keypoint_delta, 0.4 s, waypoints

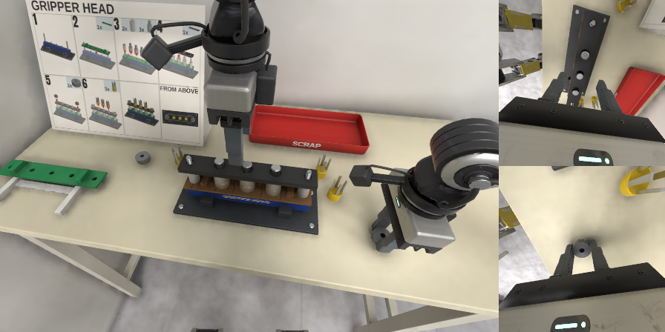R 236 384 169, 0 100 0, 16 0 99, 31. L -14 234 252, 0 100 0, 15 0 99, 58. Base. Head 1 49. Camera 1250, 0 76 65, 100 0 0

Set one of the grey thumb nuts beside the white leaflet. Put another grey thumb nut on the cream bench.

R500500500505500529495500471 L509540496502501500502501500 B500500500
